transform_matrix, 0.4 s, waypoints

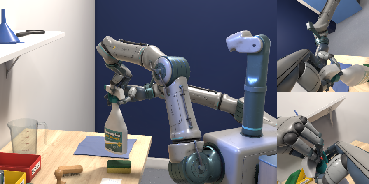R 637 174 1189, -32 89 -33, 92 37 12, 46, tips 16 20 122, 21 87 123, 4 76 122, -12 79 120, -28 93 103. L 630 163 1228, 38 13 -91, -30 95 0, 18, tips 15 -24 121, 22 -56 121, 4 -56 122, -12 -56 119, -27 -54 107. Camera -936 949 1656, 85 -48 -24, -48 -87 2
right matrix: -0.231 0.920 -0.318 0.637 0.268 0.374 0.888 0.174 0.935 0.120 -0.333 1.189; gripper: 0.046; thumb: 0.016 0.020 0.122; index: 0.021 0.087 0.123; middle: 0.004 0.076 0.122; ring: -0.012 0.079 0.120; little: -0.028 0.093 0.103
left matrix: -0.873 -0.301 0.384 0.630 -0.274 0.954 0.125 0.163 -0.404 0.004 -0.915 1.228; gripper: 0.018; thumb: 0.015 -0.024 0.121; index: 0.022 -0.056 0.121; middle: 0.004 -0.056 0.122; ring: -0.012 -0.056 0.119; little: -0.027 -0.054 0.107

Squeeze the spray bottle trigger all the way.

right matrix: -0.236 0.919 -0.316 0.638 0.267 0.374 0.888 0.174 0.934 0.126 -0.333 1.190; gripper: 0.075; thumb: 0.016 -0.002 0.122; index: 0.021 0.104 0.118; middle: 0.004 0.096 0.123; ring: -0.012 0.095 0.120; little: -0.028 0.101 0.099
left matrix: -0.874 -0.300 0.383 0.629 -0.272 0.954 0.125 0.163 -0.403 0.005 -0.915 1.230; gripper: 0.003; thumb: 0.015 -0.063 0.103; index: 0.019 -0.029 0.108; middle: 0.005 -0.044 0.115; ring: -0.012 -0.052 0.118
